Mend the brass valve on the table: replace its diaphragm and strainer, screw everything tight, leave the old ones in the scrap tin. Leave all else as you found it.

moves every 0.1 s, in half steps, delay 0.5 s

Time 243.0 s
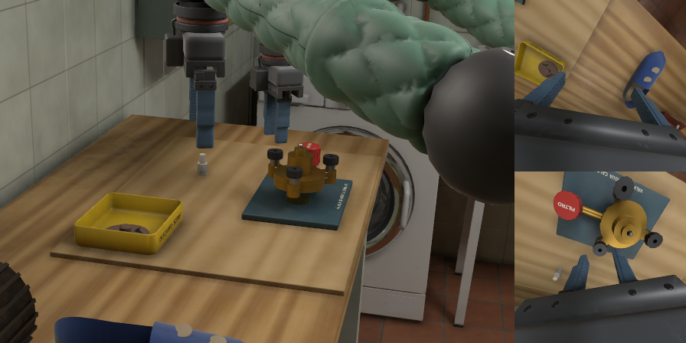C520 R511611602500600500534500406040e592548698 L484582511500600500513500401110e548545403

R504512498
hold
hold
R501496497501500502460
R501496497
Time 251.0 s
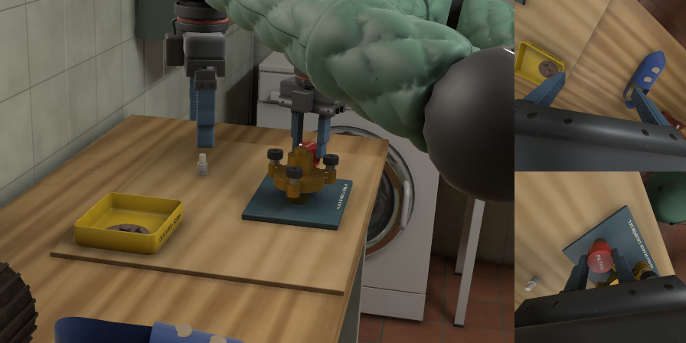C520 R527622617500600500588500453039e612567710 L484582511500600500513500401110e548545403

R504496498500384500500
R504496498500384500500
R504496498502386499500e487494495
R504496498502392499510
R504496498502460499500
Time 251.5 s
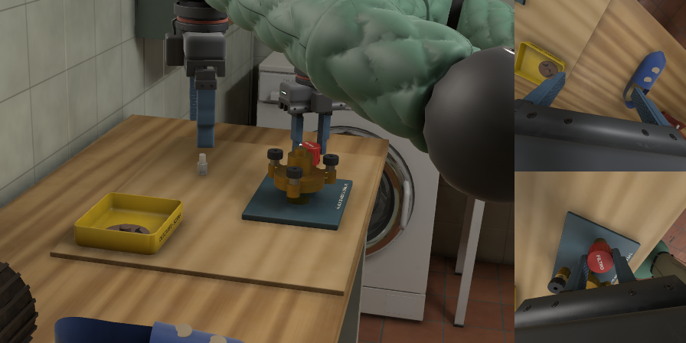C520 R527622617500600500587500550039e612568710 L484582511500600500513500401110e548545403

R504496498502542499500
R502496499500598500500
R502496499500614500500
R502498499500614500500e490494496
R501496497500614500500
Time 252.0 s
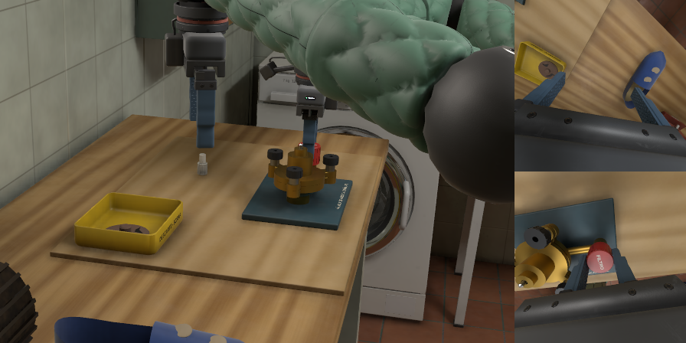C520 R527622617500600500506500600039e612569710 L484582511500600500513500401110e548545403

R501496497500612500500
R504496498500614500500
R504496498501612502500e492496497
R504496498503612501500
R502498499500612500500
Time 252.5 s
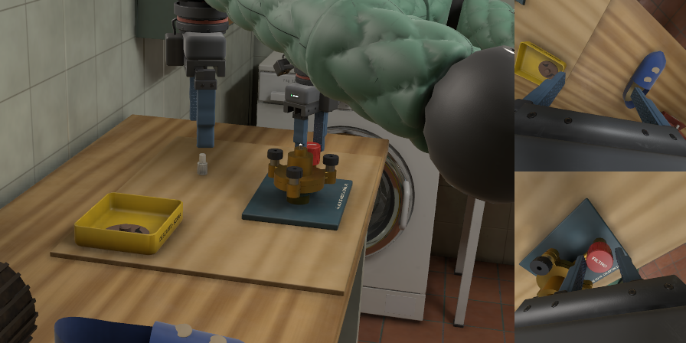C520 R527622617500600500569500573049e612568710 L484582511500600500513500401110e548545404

R502496499500616500500
R502496499500614500500e490494496
R503496497500614500500
R503498497500614500500
R502496499500616500500
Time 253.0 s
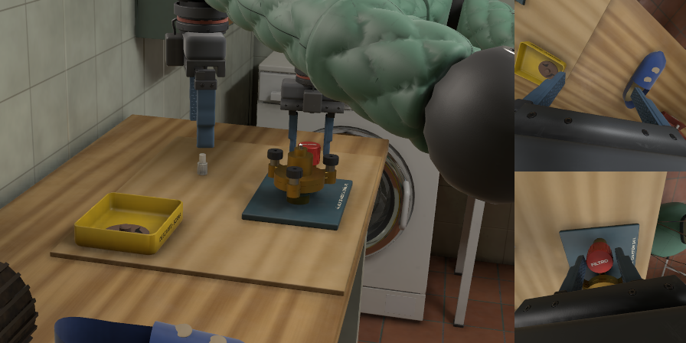C520 R527622617500600501598500482049e612568710 L484582511500600500513500401110e548545403

R502496499500614500500
R504496498501614502500e492496497
R504496498501612502500
R504498498500616500500
R502496499500614500500
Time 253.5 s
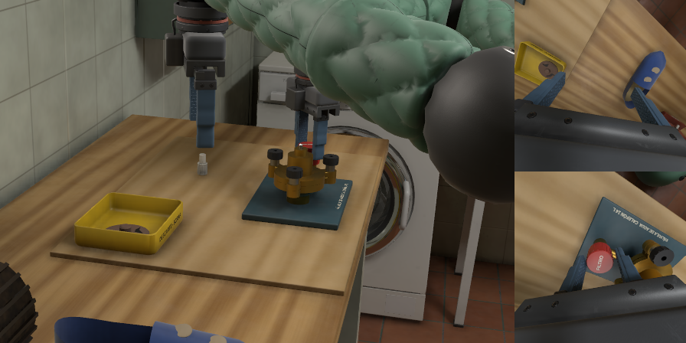C520 R527622617500600500536500407049e612567710 L484582511500600500513500401110e548545404

R502496499500612500500e490494496
R502496499500616500500
R504498498500616500500
R503496497501612502500
R503496497501586502500
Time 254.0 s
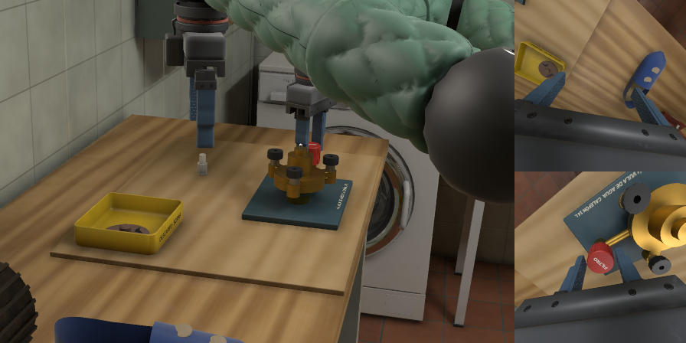C520 R527622617500600500440500420049e612567710 L484582511500600500513500401110e548545404

R502496499500540500500
hold
hold
R504496498500492500483
R504496498500456500500e490496496
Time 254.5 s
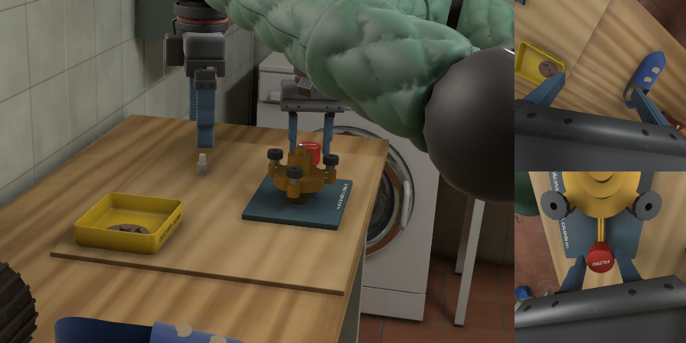C520 R527622617500600500400500509049e612566710 L484582511500600500513500401110e548545403

R504496498500414500500
R502498499500390500500
R504498498500386500500e490494496
R504498498500388500500
R504498498500388500500
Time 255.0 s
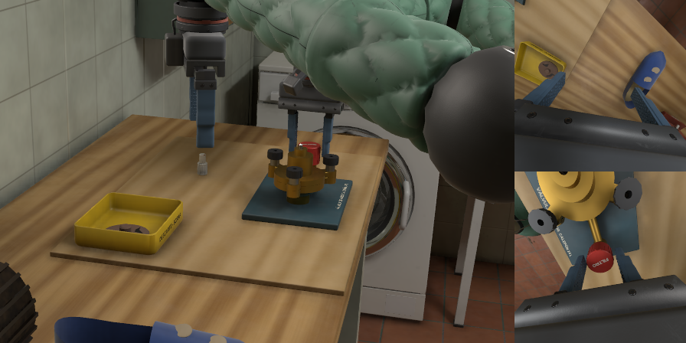C520 R527622617500600500403500525049e613566710 L484582511500600500513500401110e548545404

R504498498500388500490
R504498498500386500500e490498496
R504498498500384500500
R504498498500384500500
R504498498500386500500
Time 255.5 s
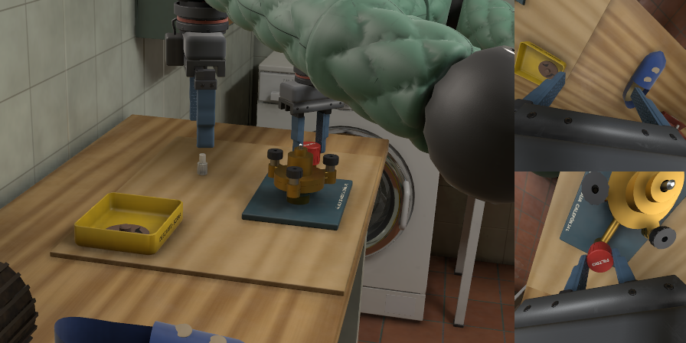C520 R527622617500600500420500440039e612567710 L484582511500600500513500401110e548545403

R504498498500388500500
R504498498499386498500e490496498
R504498498499388498500
R504498498500386500500
R504498498499386498500
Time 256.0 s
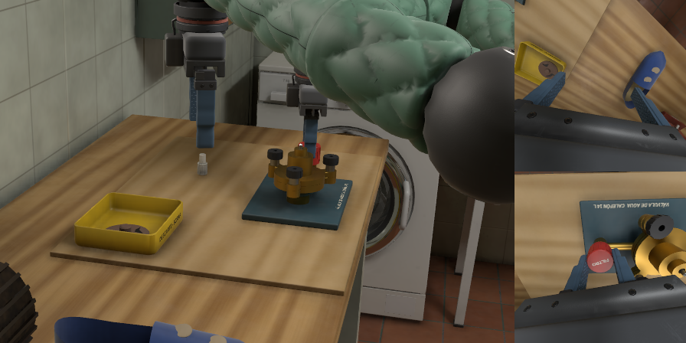C520 R527622617500600500508500400039e612567710 L484582511500600500513500401110e548545404

R504498498501386497500e488496496
R504498498502384499500
R504498498501386497500
R504498498501386497500
R502498499502388499500
